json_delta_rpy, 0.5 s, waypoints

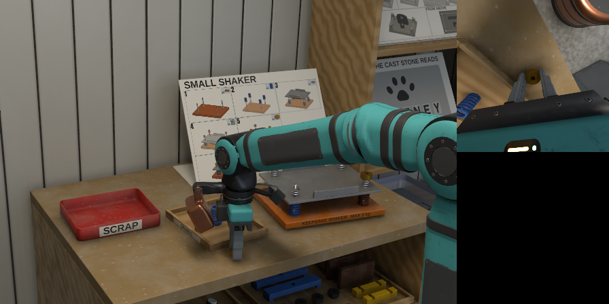R 602 -69 16, 0 0 -100, -80 60 0, 28. Camera -315 905 762, 65 -67 -36, -71 -71 3

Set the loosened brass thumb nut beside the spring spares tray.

{"arm": {"position": {"x": -0.2, "y": -0.1, "z": -1.4}, "rotation": {"roll": -0.1, "pitch": 0.0, "yaw": 0.1}, "grip": 0.39}}
